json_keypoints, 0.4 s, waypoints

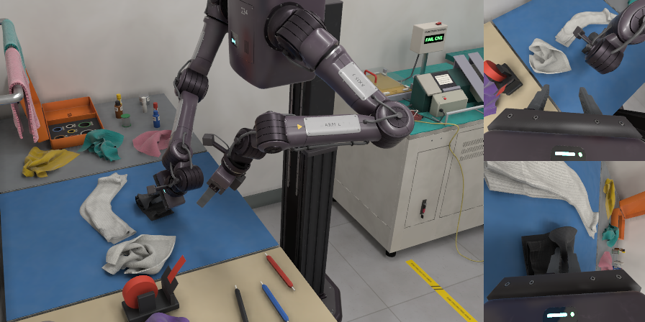R 418 -26 821, 33 -70 -64, 11 -64 76, 11. L 343 250 976, 40 -40 -82, -71 -71 0, 59. Base. Camera 734 1334 1744, -36 -79 -50, -91 41 -1
{"right": {"points": [378.3, 57.7, 897.4, 416.4, -15.8, 809.2, 419.7, -35.6, 832.5]}, "left": {"points": [294.4, 298.2, 1074.8, 315.1, 222.0, 976.2, 370.8, 277.9, 976.2]}, "base": [0.0, 0.0, 0.000]}

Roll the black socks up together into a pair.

{"right": {"points": [377.9, 57.4, 899.2, 415.4, -11.9, 806.1, 420.3, -40.1, 839.3]}, "left": {"points": [294.5, 298.3, 1074.7, 315.3, 222.1, 976.1, 370.9, 278.0, 976.2]}}
